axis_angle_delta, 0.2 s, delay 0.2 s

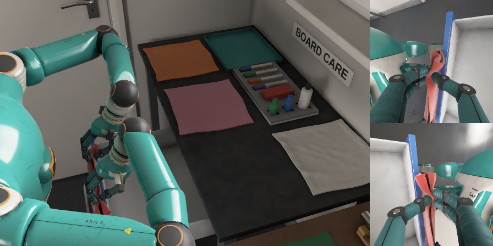R 270 -70 834, -50 0 -87, -87 -1 50, 1, tips 0 -8 143, 12 10 146, -12 11 146. L 273 83 833, -50 0 -86, 86 1 -50, 3, tips 0 8 142, 12 -11 146, -12 -12 146. Base. Camera 323 -682 1622, 21 70 -68, 95 -30 -1

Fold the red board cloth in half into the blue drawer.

right position: 1.9 -0.1 -1.4; rotation: -0.83 0.22 0.51 0.2; gripper: 0.0; thumb: 0.0 1.6 -0.8; index: 0.0 -1.7 -0.8; middle: 0.0 -1.6 -0.7
left position: 1.8 0.0 -1.5; rotation: 0.75 -0.02 -0.66 0.1; gripper: 0.0; thumb: 0.0 -1.5 -0.8; index: 0.0 1.5 -0.7; middle: 0.0 1.7 -0.8
base: 0.0 0.0 0.0
